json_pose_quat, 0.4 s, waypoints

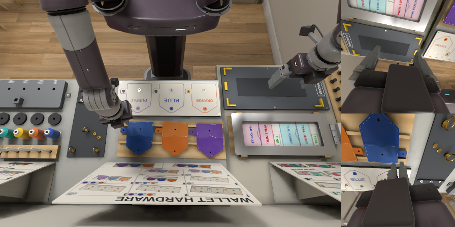R 477 -132 67, -1 1 -100, 23 -97 -1, 10. L 379 412 177, 0 0 -100, 0 -100 0, 94. Base. Camera 654 41 682, -32 -1 -95, -1 100 0
{"right": {"position": [0.477, -0.132, 0.067], "rotation": [0.006, -0.993, -0.117, 0.005], "gripper": 0.010}, "left": {"position": [0.379, 0.412, 0.177], "rotation": [0.001, 1.000, 0.000, -0.001], "gripper": 0.094}, "base": [0.000, 0.000, 0.000]}

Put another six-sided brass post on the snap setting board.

{"right": {"position": [0.536, -0.236, 0.058], "rotation": [0.001, -0.987, -0.162, 0.002]}, "left": {"rotation": [0.000, 1.000, 0.000, -0.001]}}
